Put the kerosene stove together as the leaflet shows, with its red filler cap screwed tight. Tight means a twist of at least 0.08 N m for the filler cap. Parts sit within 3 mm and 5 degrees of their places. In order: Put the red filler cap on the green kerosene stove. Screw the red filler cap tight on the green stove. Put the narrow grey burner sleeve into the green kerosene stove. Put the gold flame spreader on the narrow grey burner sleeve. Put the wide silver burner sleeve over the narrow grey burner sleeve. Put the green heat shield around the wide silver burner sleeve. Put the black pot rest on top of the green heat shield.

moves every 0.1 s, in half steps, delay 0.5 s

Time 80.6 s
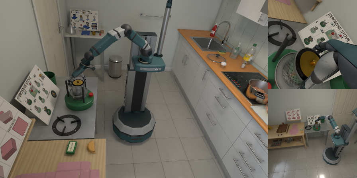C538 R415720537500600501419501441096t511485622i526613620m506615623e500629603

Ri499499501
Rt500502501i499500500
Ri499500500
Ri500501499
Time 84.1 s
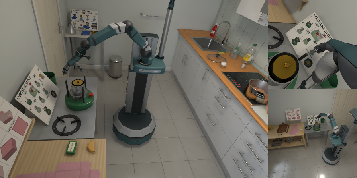C538 R404700546500600501413501450096t512486622i522620617m504620623e502622604

B539497422
R498500501 B540497422
B540497421
B540497420
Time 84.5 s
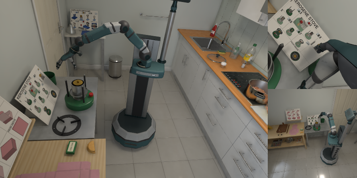C538 R388701562500600501405501468096t512486622i522620617m504620623e495622601

B540497422
B539497424
B537497426
B534497430
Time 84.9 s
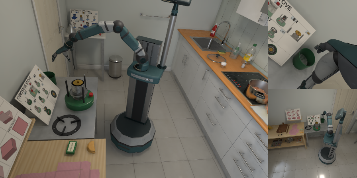C538 R369700590501600501400501494096t512486622i522620617m504620623e482622598

B532497436
B530498443
B526498450
R501500497 B522498456
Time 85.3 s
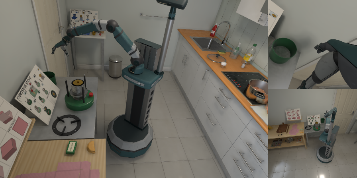C538 R360700614501600501401501515096t512486622i522620617m504620623e473622598

B519499463
B515499472
B510499479
R500498500 B506499487
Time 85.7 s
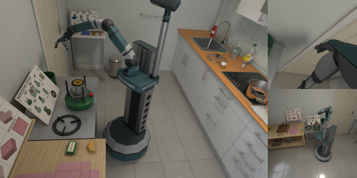C538 R356701637501600501406501534096t512486622i522620617m504620623e464622600

hold
hold
hold
hold
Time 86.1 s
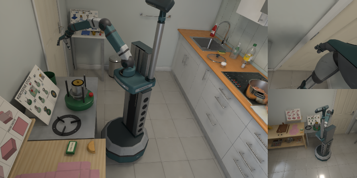C538 R356701649501600501410501544096t512486622i522620617m504620623e459622602

hold
hold
hold
Ri500499500 B500500500
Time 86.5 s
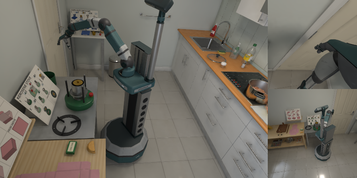C538 R356700651501600500411501545096t512486622i522620617m504620623e458622602

Ri500496502m500498501
Rt501501501i499492504m500494502
Rt502502501i499489505m500490502
Rt503502501i499489505m500489502
Rm500492501
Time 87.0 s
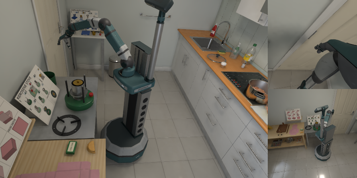C538 R356700651501600500411501545096t512486622i522620617m504620623e458622603

hold
hold
hold
R492506493497502499500t500509501i500486501m500490500
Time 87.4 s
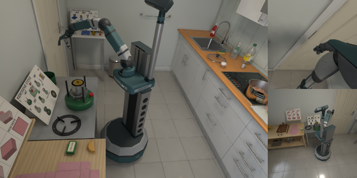C538 R356700651501600500411501545096t514487623i522611622m504613624e458622603

R481512483495502499500t500516501i500484501m500487500
R471520473493504500500t500515501i500486501m500488500
R462524466491506501500t500512500i500489500m500488500
R459528461488506500500t500512500i500488500m500488500
R460528458488508500500t500512500i500489500m500488500
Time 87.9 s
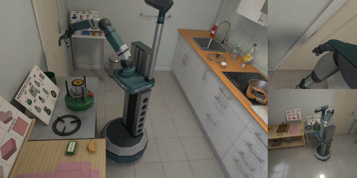C538 R356700651501600500411501545096t515488623i521606624m504607625e458622603

R462526457488508500500t500512500i500489500m500488500
R462526457488508500500t500510500i500488500m500488500
R462526457488510500500t500509500i500489500m500488500
R463528456488510500500t500509500i500494500m500489500
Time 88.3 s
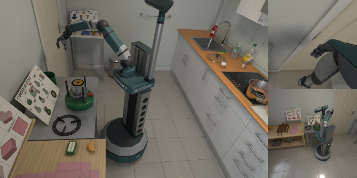C538 R350704646501600495412504547072t516504624i521588626m504593625e453626602

R465528455489510502500t500504500i500496500m500495500
R466526453489510502500t500503500m500496500
R466526453489510502500t499500500m500499500
R466526453489510502500t500506499i500496499m500497499
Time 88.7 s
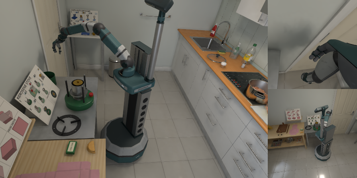C538 R341711635502599484416510553040t515519624i521572626m504575625e445634600

R469526453489512502500t500503500i500500499m500499500
R470526452489512502500t500505499i500497499m500498499
R470526452489512502500t500499500i500502500m500501500
R471526450489512502500t500499500i500502501
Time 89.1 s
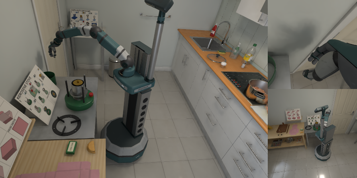C538 R334716626500597477419514557028t516524624i521567626m504568625e441639599

R472526451489512502500
R474524450490512503500
R480520461492510502500
R486514471494506501500
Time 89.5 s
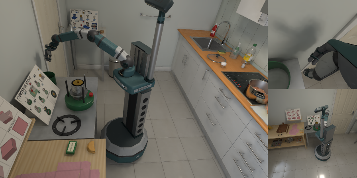C538 R327722616497595468424519563022t515528624i521565625m505566625e436645595

R492508486
hold
hold
R502498499
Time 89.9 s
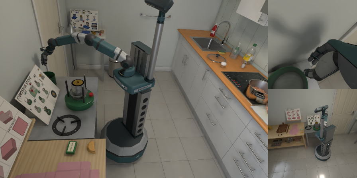C538 R321728605493592461430523567024t515528624i521567626m504567625e431652592

hold
hold
R500512500
R500524500
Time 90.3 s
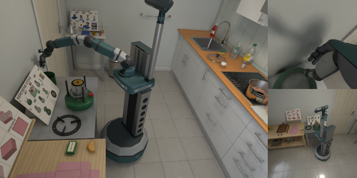C538 R319730601492591459432525569024t515528624i521567626m504567625e430654590

R500538500
R500548500
R500550500
R500546500
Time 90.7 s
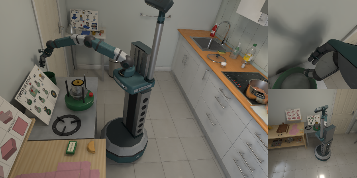C538 R319730601492591459432525569024t515528624i521567626m504567625e430654590

R500534500
R502526499
R500514500
hold
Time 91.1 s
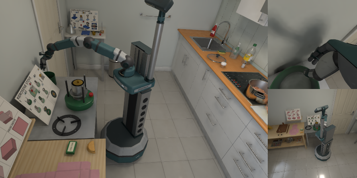C538 R319737601492591459432525569024t515528624i521567626m504567625e429658590

hold
hold
Rt500504501i500494500m500496501
hold
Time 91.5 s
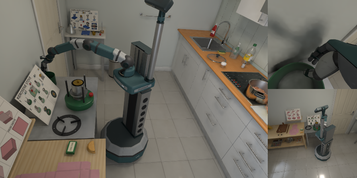C538 R319745601492591459432525569024t515528624i521567626m504567625e428662591

Rt500505500i500494500m500495500
Rt500506500i500494500m500494500
Rt500506500i500494500m500494500
Rt500505500i500493500m500495500
Rt500506500i500493500m500494500
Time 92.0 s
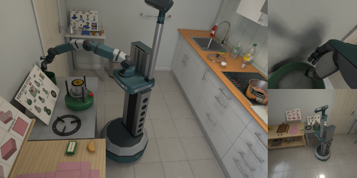C538 R319746601492591459432525569021t515529625i521564626m505565625e428662591

Rt500506499m500494499
Rt500506500i500496499m500494500
Rt500508497i499493497m500498498
Rt502520491i498485493m500495496
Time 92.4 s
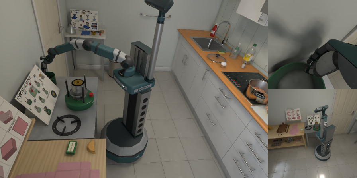C538 R319746601492591459432525569007t515535625i521557626m505558626e428662591

Rt504532483i498478489m500491494
Rt505534482i498477488m500490494
Rt507533482
Rm501491495
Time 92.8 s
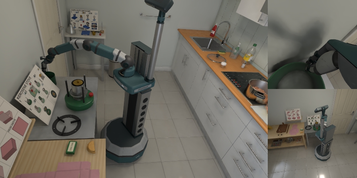C538 R319746601492591459432525569000t515538626i521553626m504554626e428662591

hold
Rt506532483
hold
hold
